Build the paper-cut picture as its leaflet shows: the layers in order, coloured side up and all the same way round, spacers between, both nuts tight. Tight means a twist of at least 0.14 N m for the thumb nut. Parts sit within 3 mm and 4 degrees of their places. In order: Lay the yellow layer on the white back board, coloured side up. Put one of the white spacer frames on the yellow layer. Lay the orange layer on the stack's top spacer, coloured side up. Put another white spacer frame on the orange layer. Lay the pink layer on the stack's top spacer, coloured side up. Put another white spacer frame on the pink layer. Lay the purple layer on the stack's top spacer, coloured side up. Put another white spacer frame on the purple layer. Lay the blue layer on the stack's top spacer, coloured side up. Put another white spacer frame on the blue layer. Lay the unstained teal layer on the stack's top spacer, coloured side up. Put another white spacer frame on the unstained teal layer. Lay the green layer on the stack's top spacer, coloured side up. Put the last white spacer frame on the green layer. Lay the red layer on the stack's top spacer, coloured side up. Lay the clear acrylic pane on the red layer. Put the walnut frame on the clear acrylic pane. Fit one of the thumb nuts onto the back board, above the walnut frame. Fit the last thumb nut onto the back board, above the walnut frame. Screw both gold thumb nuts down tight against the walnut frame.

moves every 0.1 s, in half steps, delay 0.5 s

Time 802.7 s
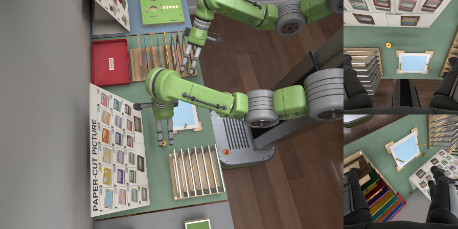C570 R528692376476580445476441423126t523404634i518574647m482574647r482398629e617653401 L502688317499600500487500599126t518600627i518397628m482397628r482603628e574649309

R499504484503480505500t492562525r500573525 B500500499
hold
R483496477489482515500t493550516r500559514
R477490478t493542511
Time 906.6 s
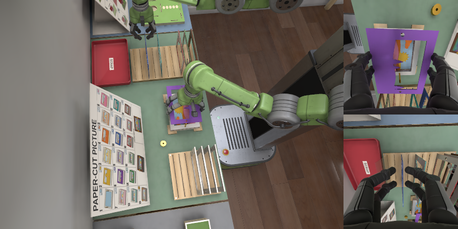C570 R481694415500600500599500513019t518482646i518517647m482517647r482483647e558633407 L525711336497600500401497487125t518572647i518432647m482431647r482571646e600661313

hold
L502500498
L502504498498498500500
L504510497496498501500
L504514497494498501500
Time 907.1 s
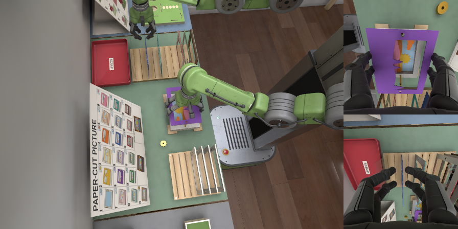C570 R481694415500600500599500513019t518482646i518517647m482517647r482483647e558633407 L526712336500600500401500487125t518572647i518432647m482431647r482571646e599660313

L504516497
L502518500r500463505
L502526498
L502532498
L504538497
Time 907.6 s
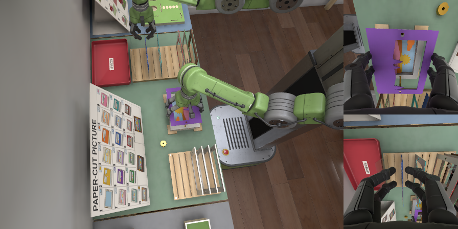C570 R481694415500600500599500513019t518482646i518517647m482517647r482483647e558633407 L526713335500600498401500486125t518572647i518432647m482431647r482571646e599660313

L502536500
L504528499
L504514499t500487503i500520503m500521504r500472505
Lt500496502i500507502m500507502r500491503
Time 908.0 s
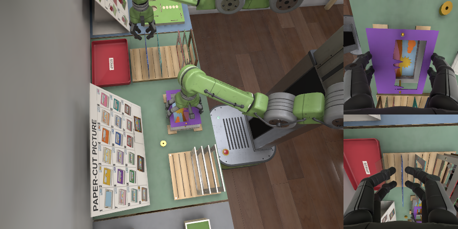C570 R481694415500600500599500513019t518482646i518517647m482517647r482483647e558633407 L526719335500600497401499486125t518572647i518432647m482431647r482571646e599661313

L504504497t500501500i500499500m500499500r500501500
Lt500501500r500501500
Lt500501500i500499501m500499501r500501501
Lt500502500i500498501m500498501r500502501
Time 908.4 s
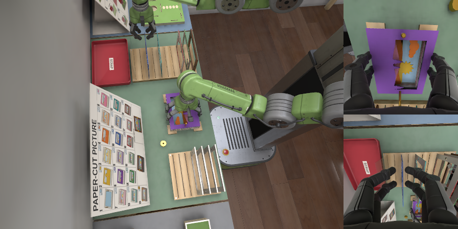C570 R481694415500600500599500513019t518482646i518517647m482517647r482483647e558633407 L526725335500600497401499486124t518572647i518432647m482431647r482571646e600662313

Lt500505497i500494498m500494498r500506498
Lt500505496i500493497m500493497
Lt500503498r500503498
Lm500497499
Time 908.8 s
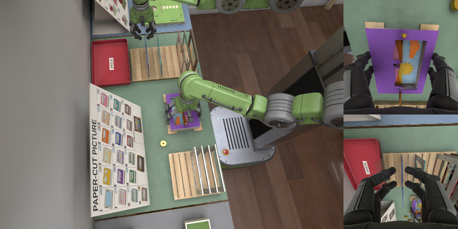C570 R481694415500600500599500513019t518482646i518517647m482517647r482483647e558633407 L526726335500600497401499486126t518574646i518429646m482429646r482574645e600662313

hold
Lt500499500
hold
hold
